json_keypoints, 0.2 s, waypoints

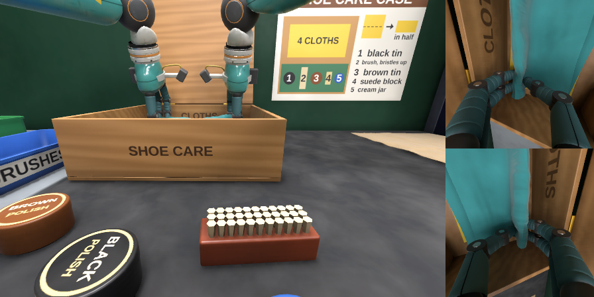R 665 -32 52, 37 0 -93, 93 -1 37, 10, tips 0 -14 145, 12 13 146, -12 13 146. L 663 163 54, 38 0 -93, -93 0 -38, 11, tips 0 14 145, 12 -14 146, -12 -13 146. Base. Head 0 17. Camera 182 0 125, 96 0 -29, 0 -100 0
{"right": {"points": [620.2, -32.1, 163.4, 650.6, -31.6, 46.3, 678.7, -31.8, 57.5], "thumb": [0.0, -14.4, 144.8], "index": [11.5, 12.7, 146.2], "middle": [-11.5, 13.2, 146.0]}, "left": {"points": [617.8, 162.3, 165.3, 648.8, 162.5, 48.3, 677.2, 162.6, 59.9], "thumb": [0.0, 14.4, 144.9], "index": [11.5, -13.6, 146.2], "middle": [-11.5, -13.2, 146.1]}, "base": [0.0, 0.0, 0.000], "head": [0.000, 0.299]}

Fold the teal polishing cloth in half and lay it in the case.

{"right": {"points": [621.6, -32.1, 168.3, 650.2, -31.6, 50.0, 687.6, -31.8, 66.1], "thumb": [0.0, -19.9, 146.1], "index": [11.5, 17.8, 147.2], "middle": [-11.5, 18.6, 146.9]}, "left": {"points": [620.1, 163.3, 171.2, 649.9, 163.5, 53.2, 686.6, 163.7, 69.3], "thumb": [0.0, 19.6, 145.9], "index": [11.5, -17.6, 146.7], "middle": [-11.5, -17.7, 146.6]}, "head": [0.002, 0.297]}
